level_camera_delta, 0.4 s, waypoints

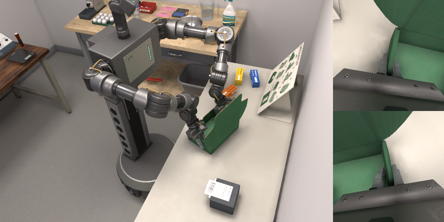R 68 1259 938, 33 87 -37, -70 -3 -71, 22. L 234 1266 1106, 35 88 -32, -71 2 -71, 9. Base. Camera 1292, -8 72 69, 99 11 0

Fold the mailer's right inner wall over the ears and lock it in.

R500503496499500500491 L503509500499499496499 B500500500
